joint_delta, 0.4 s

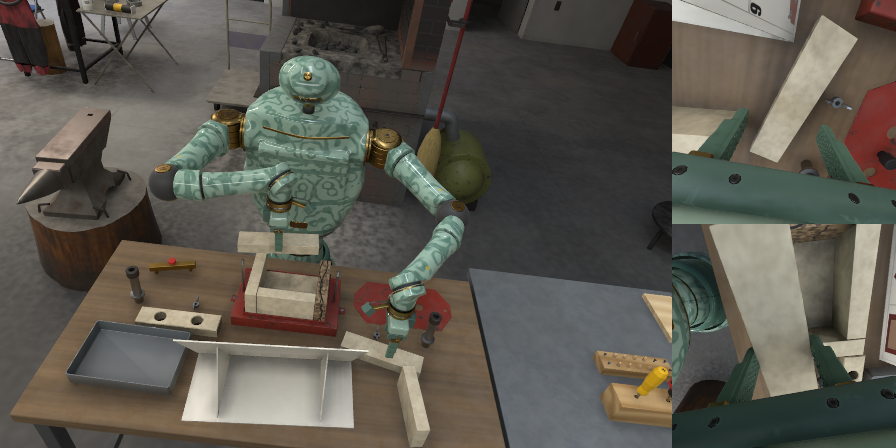R joints 97 21 -83 123 131 -117 45, 351 -38 219, 0 1 -100, 99 12 1, 56. L joints 87 44 -86 77 114 -99 -26, 574 295 108, 0 -3 -100, -100 0 0, 78. Torso joints 286. Base. Camera 1342 90 1108, -78 2 -63, -6 99 10

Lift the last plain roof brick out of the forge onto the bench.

R462690568580557429274490 L514490502439520518619500 B500500500
